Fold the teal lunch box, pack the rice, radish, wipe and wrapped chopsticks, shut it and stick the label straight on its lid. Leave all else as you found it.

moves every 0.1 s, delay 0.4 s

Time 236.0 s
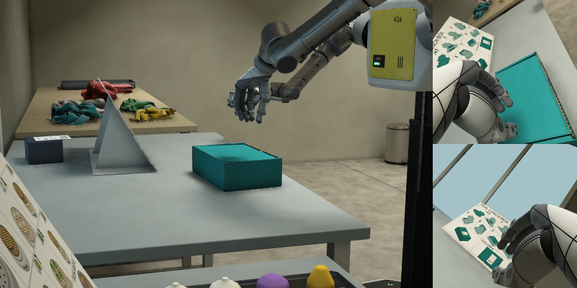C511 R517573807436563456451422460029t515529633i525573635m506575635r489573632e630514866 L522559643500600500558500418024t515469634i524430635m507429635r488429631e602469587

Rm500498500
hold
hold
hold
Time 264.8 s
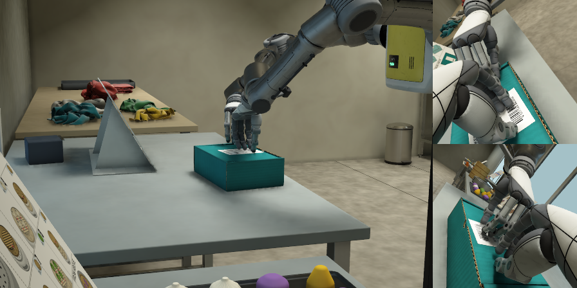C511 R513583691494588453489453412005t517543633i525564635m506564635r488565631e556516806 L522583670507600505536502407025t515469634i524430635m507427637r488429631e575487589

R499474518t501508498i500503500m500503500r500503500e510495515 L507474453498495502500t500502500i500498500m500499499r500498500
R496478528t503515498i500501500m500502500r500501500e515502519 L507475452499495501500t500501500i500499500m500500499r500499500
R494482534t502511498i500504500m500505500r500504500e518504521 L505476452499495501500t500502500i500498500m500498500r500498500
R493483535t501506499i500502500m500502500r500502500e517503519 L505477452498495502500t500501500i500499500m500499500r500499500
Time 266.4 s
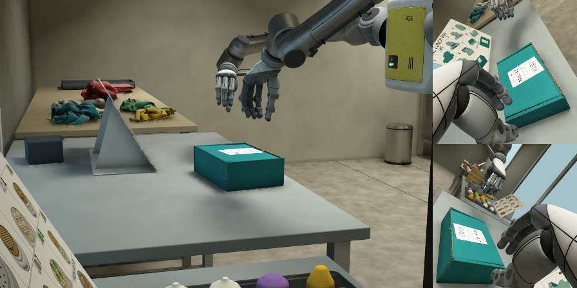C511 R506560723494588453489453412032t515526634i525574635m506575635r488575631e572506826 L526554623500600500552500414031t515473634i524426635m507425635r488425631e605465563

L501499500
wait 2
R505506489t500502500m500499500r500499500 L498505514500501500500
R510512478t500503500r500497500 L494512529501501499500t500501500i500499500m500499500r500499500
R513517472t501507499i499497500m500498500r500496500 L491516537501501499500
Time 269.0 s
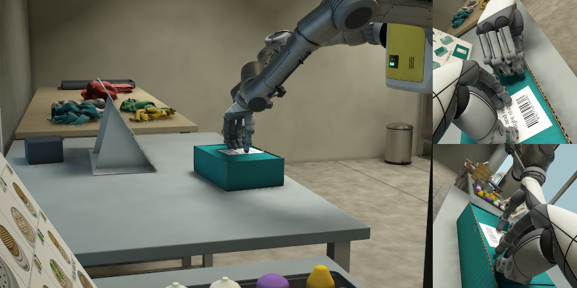C511 R519584694494588453490453412003t518544632i525564635m506564635r488564631e558514809 L515584670504600503546501411036t514476634i525423635m506423635r488422631e573487593

Rt496480504 L500504498
Rt496479504 L500504497
Rt496478505 L499504496501501500500
Rt496477505 L498504496501502500500t500501500
Rt496477504 L497504495500502500500
Rt496476504 L496504495500503500500
Rt496475503 L496504494500503500500
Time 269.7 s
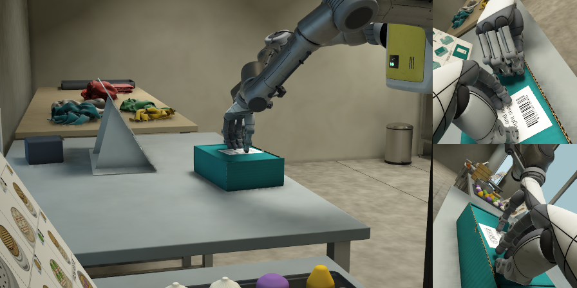C511 R519584693494588453490453412005t517542632i525564635m506564635r488564631e558514809 L515584670504600504546502411036t514475634i525423635m506423635r488422631e573488592

Rt495474504 L496504494500503500500
Rt495473503 L496504495500503500500t500503500
Rt495472503 L496504494500503500500
Rt495472503 L497504495500503500500t499504500
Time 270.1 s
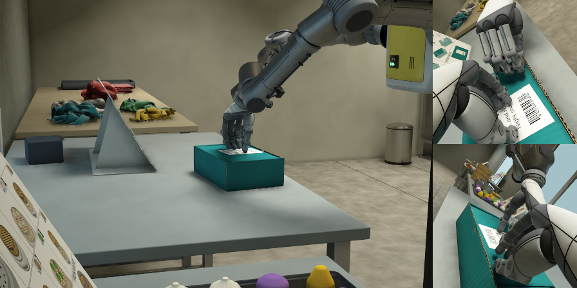C511 R519583693494588453490453412006t517542633i525564635m506564635r488564631e558513809 L514584669504600504543502410035t515474634i525423635m507423635r488422631e573489592

Rt495471503 L498504495500502500500
Rt495470504 Lt499504501
Lt499503501
Lt500497500i500503500m500501500
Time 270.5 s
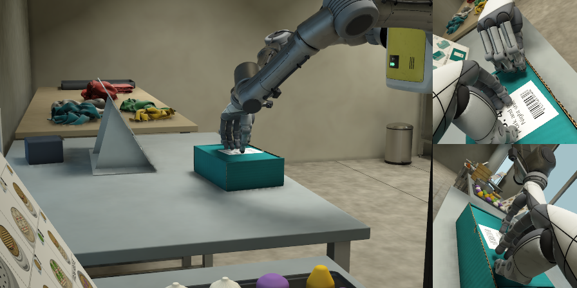C511 R519583693494588453490453412007t517541633i525564635m506564635r488564631e557513809 L513584667504600504538502408035t515474633i525423635m507423635r488422631e573491592

Rt495470503 Lt500495499i500504499m500502499
Rt495469503 Lt500496500m500502500
L499505499t500498500i500500499
Rt495469502 L499506500500501500500i500498500
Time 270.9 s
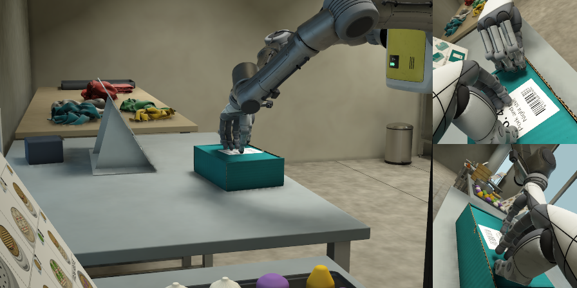C511 R519583693494588453490453413007t517540634i525564635m506564635r488564631e557513809 L512584667504600504537503407035t515474634i525423635m507422635r488422631e573492592

Lt499500500i500498501
Rt495469502 L499508499t500501501
L498508498500501500500i500499501m500499501
L497508497500503500500t500501501i500499500
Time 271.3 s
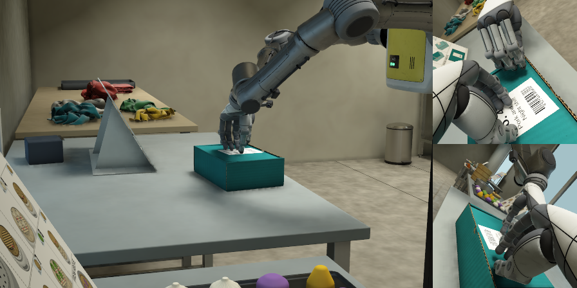C511 R519583693494588453490453413008t517540634i525564635m506564635r488564631e557513809 L512584666504600504537502407031t515473633i525426634m507424635r488422631e573492592

L495508497500503500500
L494508497500503500500
L495508497500503500500
L495508496501503500500t499503501
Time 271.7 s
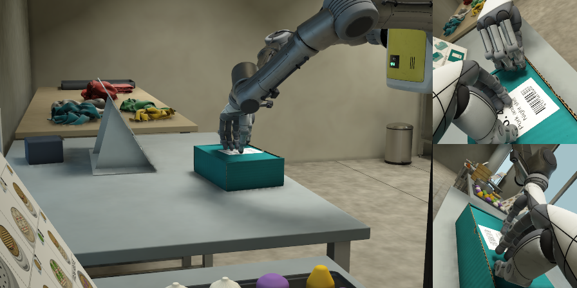C511 R519583693494588453490452413009t517539633i525564635m506564635r488564631e557514809 L512584666504600503535502406032t515472634i525424636m507424635r488422631e573492593

L495508496501503500500
L495508496500503501500
L496508496500503501500
L496508497500502500500
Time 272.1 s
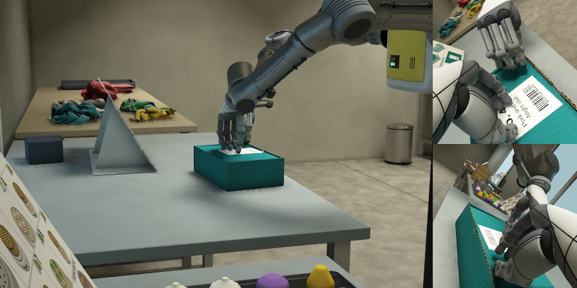C511 R519583693494588453490452413008t517539633i525564635m506564635r488564631e557514809 L510584666505600503531501405030t515471634i525424635m507425634r488422631e572494594

hold
Rt495469504
hold
L499508497
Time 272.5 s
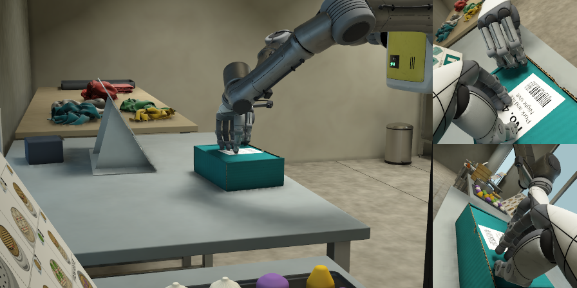C511 R519583693494588453490452413008t517539633i525564635m506564635r488564631e557514809 L509584665504600503528502404029t515469633i525424635m507425635r488422631e572495595

hold
L500507499500499500500
Rt495468502 L501506500500497500500t499504501i500501500m499500501r500501500
L504505502501496500500t499500500r500502500
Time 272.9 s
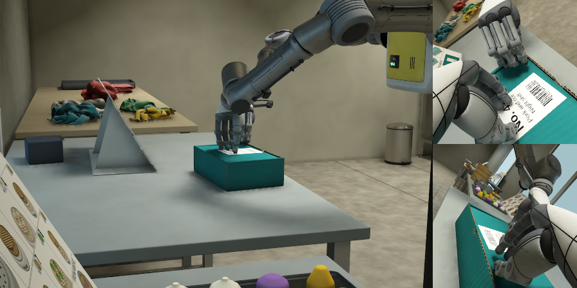C511 R519583693494588453490452413008t517539634i525564635m506564635r488564631e557513809 L508584665505600503527502404029t515470633i525424635m507425634r488422631e571495595

L508504504501495500500t500495499i500503499r500503500
L512504506500494500500t501490498i500505499m500501500
Rt495469502 L513504506500494500500t501489498i500506499m500502500r500502500
L513503506500494500500t500491498i500505499
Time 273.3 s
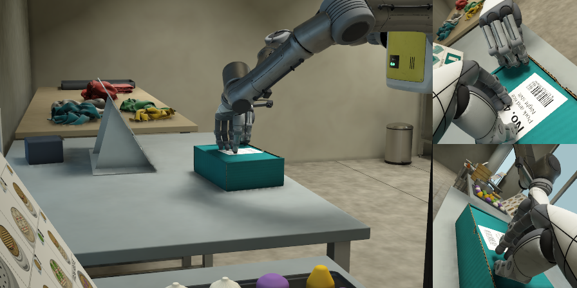C511 R519583693494588453490453413008t517540634i525564635m506564635r488564631e557513809 L509584666504600503531502405030t515471634i525424635m506426635r488423631e572494594

L513503506500495499500t499497499m501501500
Rt495470503 L514503506500496499500t498511502i500497501m501497502
L515502506500497499500i500496502m501496503
L510502504t498512503m501495504
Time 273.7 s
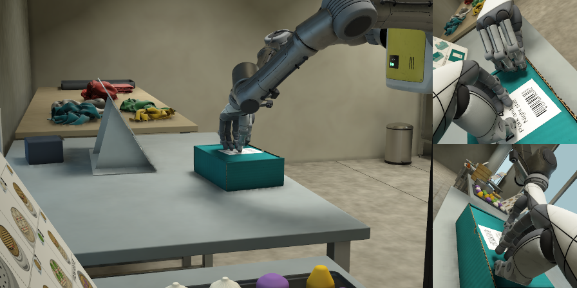C511 R519583693495588453490453412008t517539633i525564635m506564635r488564631e557513809 L513584668503600504539502408014t517460632i525431634m506430634r488426631e573490592

Lt499508502m500495503
Rt495470504 Lt499506501
R500500500500500500500 L500500500500500500500t499506501m500494502
hold
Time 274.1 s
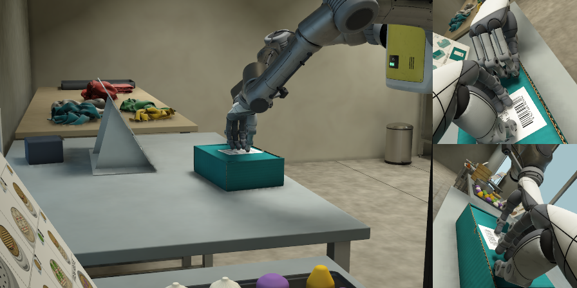C511 R519583693494588453490453413008t517539633i525564635m506564635r488564631e557513809 L518584671503600504544502410024t515469633i525428635m507429635r488426631e573487592

Rt495472502 Lm501494502
Rt496477501 Lt500499500m500496501
Rt496478501
R501508502t497480501 L502502500m500497501
